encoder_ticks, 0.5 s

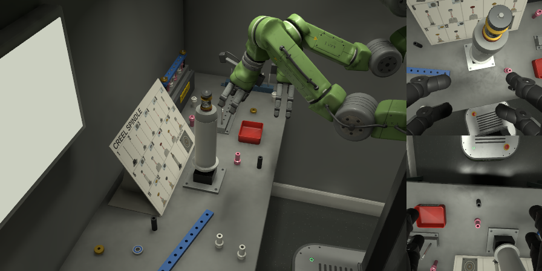R joints -14 -53 93 75 115 153 39, 367 -128 1051, 0 0 -100, 0 100 0, 126, tips 18 -74 147, 18 74 147, -18 74 147, -18 -74 147. L joints -18 -17 80 65 126 141 -142, 520 49 1139, 32 -12 -94, -29 -96 2, 62, tips 18 45 146, 18 -33 135, -18 -33 135, -18 33 135. Torso joints 829. Base. Camera 415 1080 1812, 14 -78 -61, -98 -19 1
1891,1448,3105,2896,3360,3792,2493,126,18,-74,147,18,74,147,-18,74,147,-18,-74,147,1838,1860,2962,2792,3480,3652,428,62,18,45,146,18,-33,135,-18,-33,135,-18,33,135,829,0,0,2048

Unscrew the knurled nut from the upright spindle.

1891,1446,3106,2898,3360,3792,2493,126,18,-74,147,18,74,147,-18,74,147,-18,-74,147,1817,1993,2873,2773,3555,3539,467,33,18,31,137,18,-25,128,-18,-25,128,-18,25,128,829,0,0,2048
